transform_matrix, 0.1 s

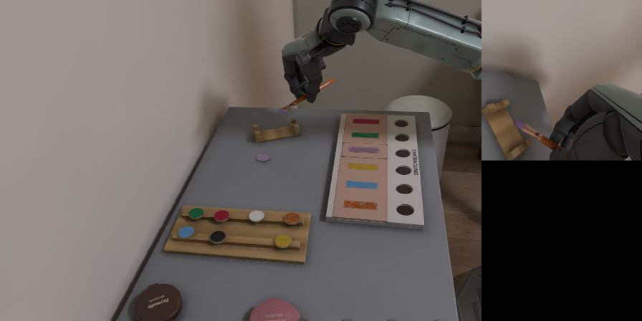R 624 -67 84, -4 -16 -99, 66 -74 10, 3, tips 19 44 148, 30 67 150, 8 67 149, -14 52 68. Base. Camera 546 811 548, 21 -79 -58, -98 -19 -11
matrix: 0.748 0.663 -0.037 0.624 0.650 -0.742 -0.163 -0.067 -0.135 0.098 -0.986 0.084; gripper: 0.003; thumb: 0.019 0.044 0.148; index: 0.030 0.067 0.150; middle: 0.008 0.067 0.149; ring: -0.014 0.052 0.068
base: 0.000 0.000 0.000

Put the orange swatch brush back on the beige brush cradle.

matrix: 0.832 0.555 0.005 0.647 0.552 -0.828 -0.098 -0.076 -0.050 0.084 -0.995 0.081; gripper: 0.000; thumb: 0.023 0.067 0.140; index: 0.029 0.055 0.146; middle: 0.007 0.055 0.144
